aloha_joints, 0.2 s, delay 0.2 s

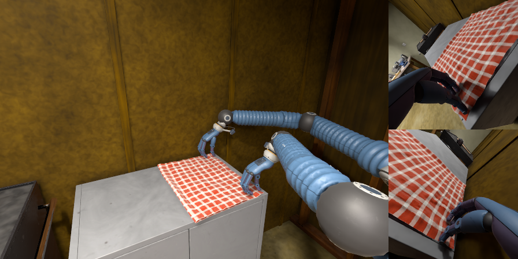R joints -35 95 48 90 102 -58 -15, 687 -737 922, 0 0 -100, 96 27 0, 34, tips 15 17 144, 23 66 142, 6 66 142, -11 67 137. L joints 115 -16 -94 90 72 -99 117, 530 -402 922, 0 0 -100, -98 -21 0, 34, tips 15 -17 144, 23 -66 142, 6 -66 142, -11 -67 138. Torso joints 234. Camera 796 333 1455, -2 -94 -33, -100 2 -1
[2.000, -0.281, -1.636, 1.576, 1.264, -1.723, 2.035, 0.30, 0.015, -0.017, 0.144, 0.023, -0.066, 0.142, 0.006, -0.066, 0.142, -0.011, -0.067, 0.138, -0.605, 1.662, 0.835, 1.564, 1.785, -1.013, -0.256, 0.29, 0.015, 0.017, 0.144, 0.023, 0.066, 0.142, 0.006, 0.066, 0.142, -0.011, 0.067, 0.137, 0.234]

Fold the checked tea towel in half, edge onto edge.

[1.991, -0.282, -1.646, 1.575, 1.257, -1.717, 2.038, 0.30, 0.015, -0.017, 0.144, 0.023, -0.066, 0.142, 0.006, -0.066, 0.142, -0.011, -0.067, 0.138, -0.614, 1.664, 0.826, 1.560, 1.790, -0.997, -0.263, 0.29, 0.015, 0.017, 0.144, 0.023, 0.066, 0.142, 0.006, 0.067, 0.142, -0.011, 0.067, 0.137, 0.234]
